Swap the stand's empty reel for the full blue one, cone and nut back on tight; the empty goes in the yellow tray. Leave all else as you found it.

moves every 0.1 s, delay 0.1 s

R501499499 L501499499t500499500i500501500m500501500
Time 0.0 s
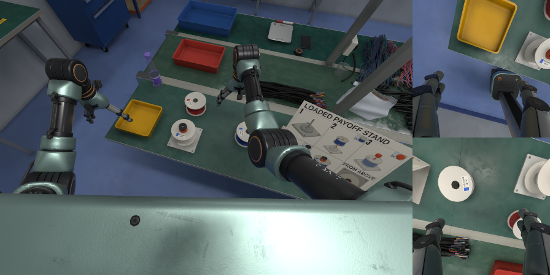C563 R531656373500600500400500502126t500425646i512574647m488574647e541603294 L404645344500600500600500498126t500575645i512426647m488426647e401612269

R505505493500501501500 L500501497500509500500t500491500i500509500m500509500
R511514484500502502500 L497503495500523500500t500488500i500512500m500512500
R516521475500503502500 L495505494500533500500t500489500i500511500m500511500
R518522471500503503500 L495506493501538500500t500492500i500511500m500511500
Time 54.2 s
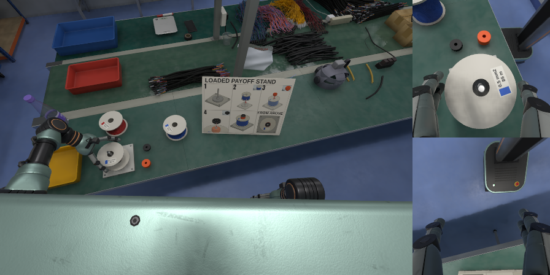C563 R562675270500600500400500502126t500425646i512574647m488574647e566613191 L390688324548587494488500401126t500575645i512426646m488426646e390609258

L501502499
hold
hold
hold
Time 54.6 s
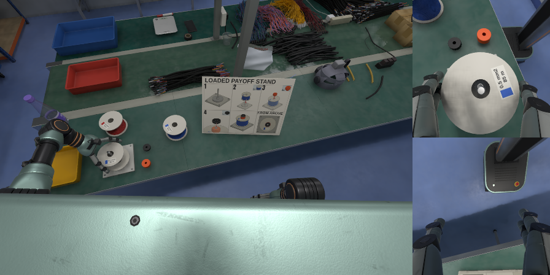C563 R562675270500600500400500502126t500425646i512574647m488574647e566613191 L390690324548588494488500401126t500575645i512426646m488426646e391609259

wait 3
L501498500
hold
hold
L501499499
Lt500495500i500506500m500505500
Lt500494500
Lt500495500i500506500m500505500
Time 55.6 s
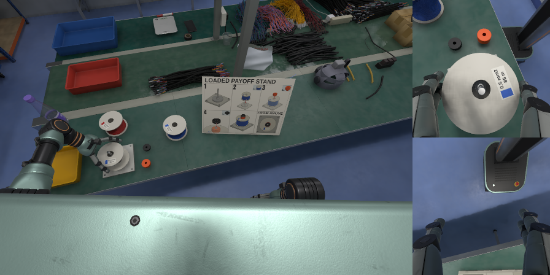C563 R562675270500600500400500502126t500425646i512574647m488574647e566613191 L390689324547588494488500401126t500574645i512428646m488428647e391609259

Lt500496500i500506500m500505500
Lt500497500i500506500m500505500
Lt500497500i500506500m500505500
Lt500497500i500506500m500504500
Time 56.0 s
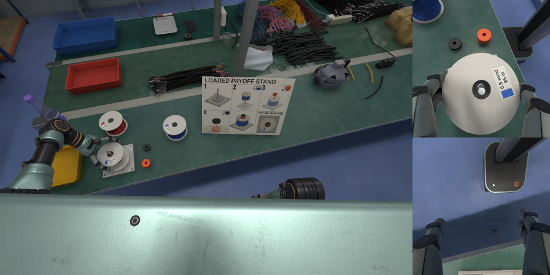C563 R562675270500600500400500502126t500425646i512574647m488574647e566613191 L390689324547588494488500401112t500567645i512438646m488437647e391609259

Lt500502500i500500501m500504500
Lm500504500
Lm500504500
Lt500491502i500506501
Lt500476503i500517502m500512502
Lt500464501i500526501m500522501
Lt500464500i500529501m500526501
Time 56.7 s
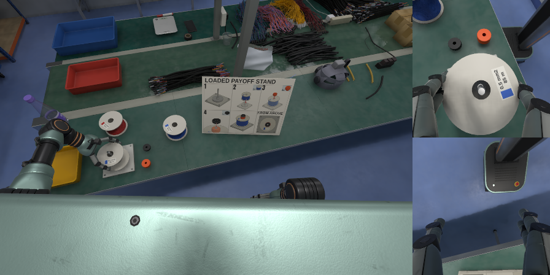C563 R562675270500600500400500502126t500425646i512574647m488574647e566613191 L390689324547588494488500401105t500563646i512439647m488442647e391609259

L501498500i500529501m500526501
L501489500
L500478500
L500469499
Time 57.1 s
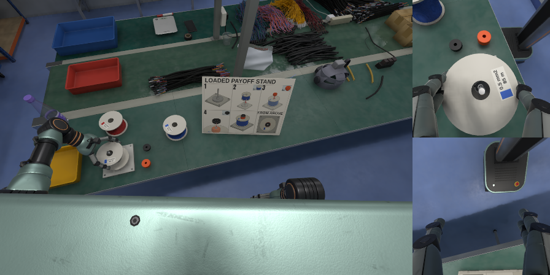C563 R562675270500600500400500502126t500425646i512574647m488574647e566613191 L390686324547588494488500401103t500562646i512440647m488444646e390609258

L501465498
L501464498
L501465499
L501467500
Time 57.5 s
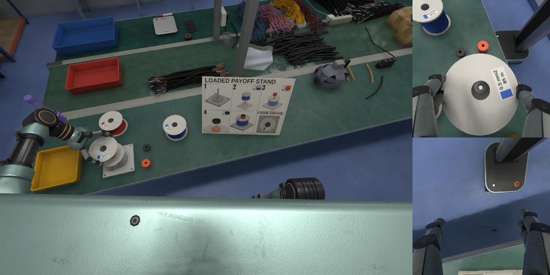C563 R562675270500600500400500502126t500425646i512574647m488574647e566613191 L390672324547588494488500401103t500562646i512440647m488444646e383604253

L499472500500498499500
L489481506500490499500
L478491512500481500500
L472499516500474500500
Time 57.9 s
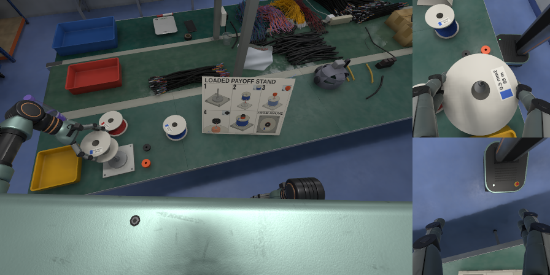C563 R562675270500600500400500502126t500425646i512574647m488574647e566613191 L387662326548588499498500400103t500562646i512440647m488444646e377598250

L470504517500469500500
L470505515500467500500
L470506512501465500500
L467507508501461501500
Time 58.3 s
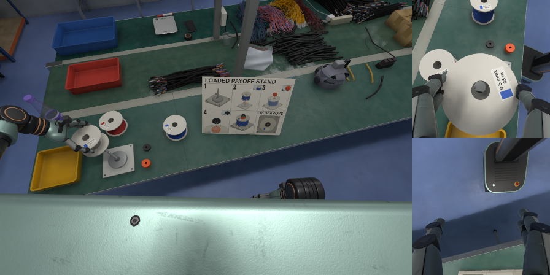C563 R562675270500600500400500502126t500425646i512574647m488574647e566613191 L374664334543588520544499410103t500562646i512440647m488444646e374594249

L464509503500456501500
L464509497500454501500
L466509493500455501500
L474507491501463500500
